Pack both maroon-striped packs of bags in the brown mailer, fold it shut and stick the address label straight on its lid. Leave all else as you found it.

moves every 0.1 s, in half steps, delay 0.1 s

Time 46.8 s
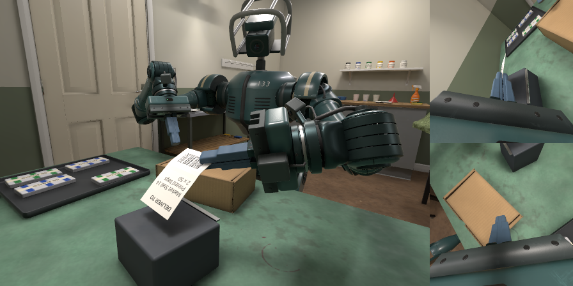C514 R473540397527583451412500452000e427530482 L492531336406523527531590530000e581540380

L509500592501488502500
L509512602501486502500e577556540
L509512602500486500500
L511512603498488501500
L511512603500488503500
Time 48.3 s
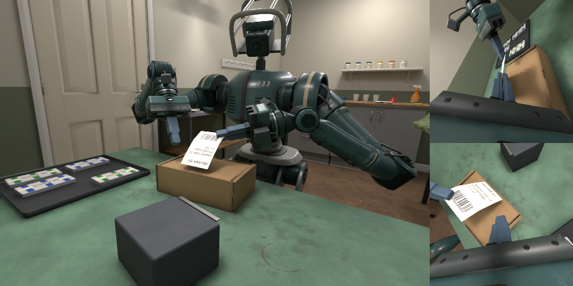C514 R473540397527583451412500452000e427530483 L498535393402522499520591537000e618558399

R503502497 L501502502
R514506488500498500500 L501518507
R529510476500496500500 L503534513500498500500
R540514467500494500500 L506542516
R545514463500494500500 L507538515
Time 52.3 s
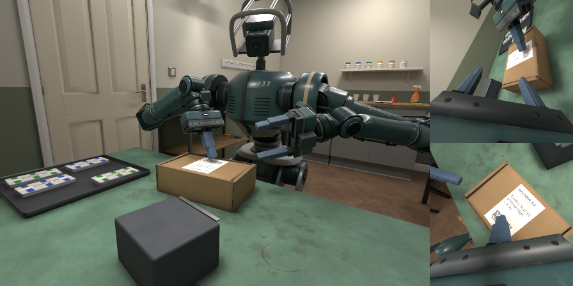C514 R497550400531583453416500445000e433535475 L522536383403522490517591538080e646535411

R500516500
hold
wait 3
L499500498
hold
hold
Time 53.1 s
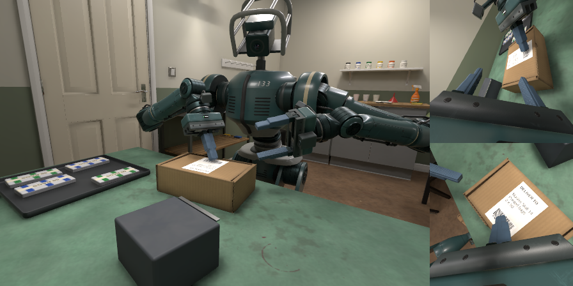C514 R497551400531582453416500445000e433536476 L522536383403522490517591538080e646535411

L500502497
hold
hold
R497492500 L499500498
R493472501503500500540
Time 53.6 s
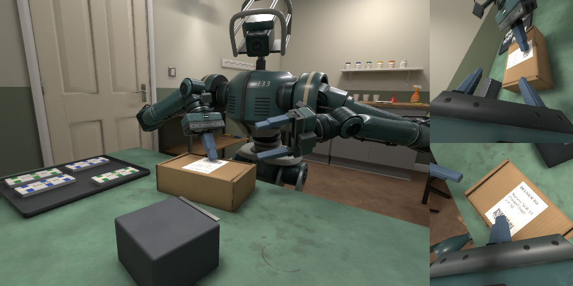C514 R497551401531583453416500445000e433536476 L522536383403522490517591538080e646535411

R476448509500500500540
R456438519500500500540
R435436525500500500540
R425438529500500500540
R426444530500500500540
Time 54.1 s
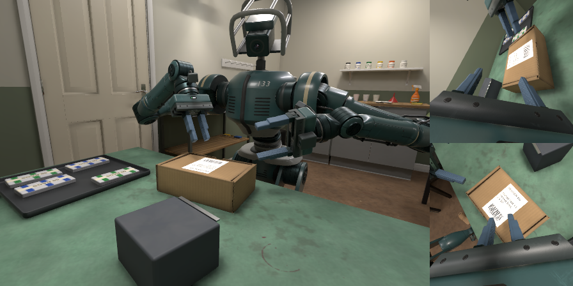C514 R486537405531583453416500445032e429529479 L522536383403522490517591538080e646535411

R435450528500500500540e477484535
R451464520502500499534
R469476513
R484488506500500500500
hold
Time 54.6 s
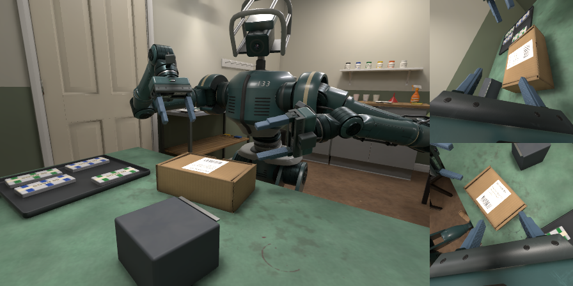C514 R473527411531583453416500445077e423525487 L522536383403522490517591538080e646535411

hold
hold
hold
hold
hold
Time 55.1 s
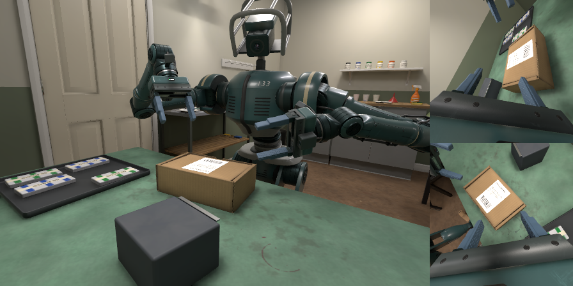C514 R473527411531583453416500445080e423525488 L522536383403522490517591538080e646535411

hold
hold
hold
hold
hold
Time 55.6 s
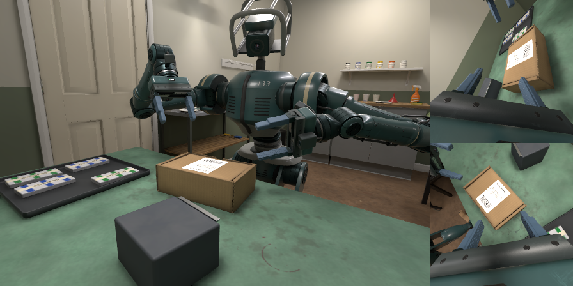C514 R473527411531583453416500445080e423525488 L522536383403522490517591538080e646535411

done
